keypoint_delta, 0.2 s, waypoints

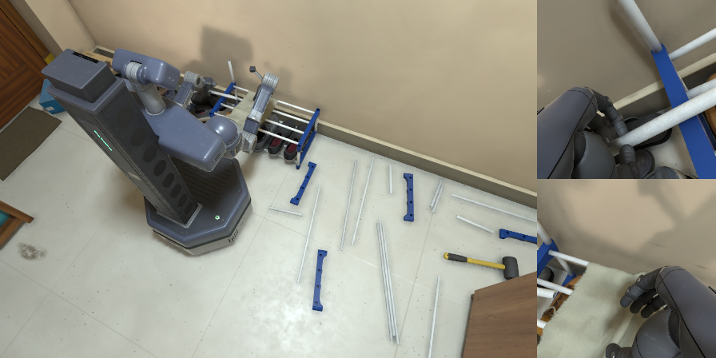R -123 1242 1178, -55 84 -2, 42 29 86, 46, tips 15 17 124, 21 77 125, 4 77 125, -12 78 122, -27 80 109. L -406 1340 1309, 0 100 -1, -25 -1 -97, 2, tips 17 -35 106, 18 -60 108, 6 -45 63, -10 -43 55, -22 -42 51. Base. Camera 1586, -5 88 48, 100 5 0

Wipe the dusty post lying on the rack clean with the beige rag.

R500500500502501503498498496t500500500i500500500m500500500r500500500l500501500 L488502510500500506503499496t502482489i504519488m500500500r500500500l500500500 B500500500
